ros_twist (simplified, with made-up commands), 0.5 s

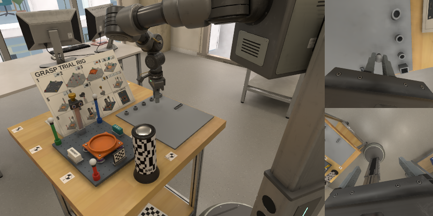R 330 -202 489, 0 0 -100, 0 -100 0, 110. L 491 310 57, 0 0 -100, 100 -2 0, 20. Base. Camera -428 604 601, 80 -28 -53, -34 -94 -1

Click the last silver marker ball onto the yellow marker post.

right_twist: {linear: {x: 0.000, y: 0.000, z: 0.000}, angular: {x: 0.00, y: 0.00, z: 0.00}}
right_gripper: {position: 0.110}
left_twist: {linear: {x: -0.155, y: 0.090, z: 0.055}, angular: {x: 0.00, y: 0.00, z: 0.00}}
left_gripper: {position: 0.000}
cmd_vel: {linear: {x: 0.000, y: 0.000}, angular: {z: 0.000}}
